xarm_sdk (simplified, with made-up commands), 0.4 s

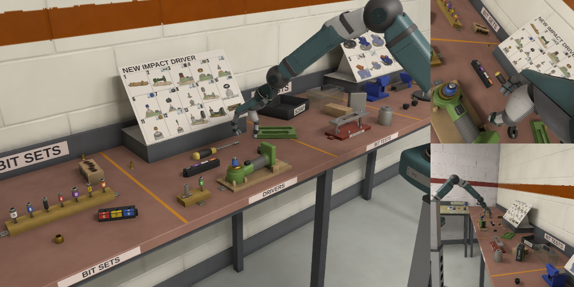R 402 -520 145, 1 2 -100, 51 -86 -2, 52, tips 15 13 124, 21 80 125, 4 80 126. Base. Camera 1047 657 690, -37 -84 -40, -90 42 -4
arm.set_servo_cartesian([402.1, -519.9, 144.8, -179.1, -1.0, 30.5])
arm.set_gripper_position(459)
arm.move_thumb(14.7, 13.3, 124.2)
arm.move_index(20.9, 80.2, 125.3)
arm.move_middle(3.7, 80.0, 125.5)
base.move(0.0, 0.0, 0.0)

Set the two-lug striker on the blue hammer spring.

arm.set_servo_cartesian([324.9, -580.9, 144.7, -179.6, -0.3, 22.8])
arm.set_gripper_position(456)
arm.move_thumb(14.8, 13.1, 124.2)
arm.move_index(20.8, 80.3, 125.2)
arm.move_middle(3.7, 79.9, 125.3)
